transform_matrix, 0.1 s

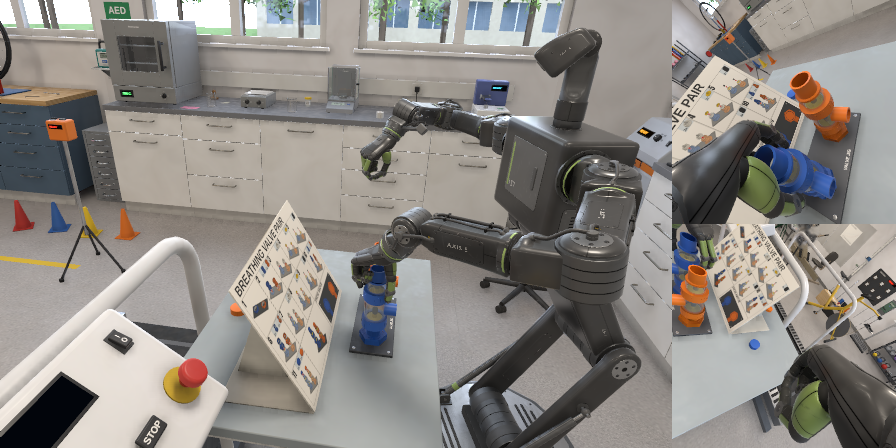R 422 -257 249, 1 -1 -100, 90 43 1, 0, tips 18 42 103, 19 52 105, 7 44 65, -10 42 58, -22 41 53. L 482 168 144, -1 1 -100, -57 82 2, 64, tips 15 -7 124, 24 -86 125, 6 -86 125, -10 -40 66, -22 -39 60. Base. Camera 648 983 692, -8 -90 -43, -100 8 3
right matrix: -0.426 0.904 0.012 0.422 0.904 0.427 -0.007 -0.257 -0.011 0.008 -1.000 0.249; gripper: 0.000; thumb: 0.018 0.042 0.103; index: 0.019 0.052 0.105; middle: 0.007 0.044 0.065; ring: -0.010 0.042 0.058; little: -0.022 0.041 0.053
left matrix: -0.824 -0.566 -0.010 0.482 -0.566 0.824 0.013 0.168 0.001 0.017 -1.000 0.144; gripper: 0.064; thumb: 0.015 -0.007 0.124; index: 0.024 -0.086 0.125; middle: 0.006 -0.086 0.125; ring: -0.010 -0.040 0.066; little: -0.022 -0.039 0.060
base: 0.000 0.000 0.000

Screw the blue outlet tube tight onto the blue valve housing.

right matrix: -0.426 0.905 0.012 0.422 0.905 0.426 -0.007 -0.257 -0.011 0.008 -1.000 0.249; thumb: 0.020 0.054 0.094; index: 0.023 0.040 0.097; middle: 0.007 0.044 0.062; ring: -0.010 0.042 0.057; little: -0.022 0.042 0.051
left matrix: -0.606 -0.795 -0.014 0.481 -0.796 0.606 0.010 0.168 0.001 0.017 -1.000 0.144; index: 0.024 -0.087 0.125; middle: 0.006 -0.087 0.125; little: -0.021 -0.039 0.060
